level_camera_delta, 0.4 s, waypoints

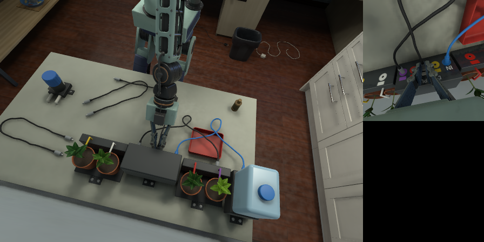R -36 644 218, -10 85 -51, 98 0 -20, 12. Base. Camera 703, 7 89 45, 100 -8 0

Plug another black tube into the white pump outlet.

R502501504501500500488 B501500500
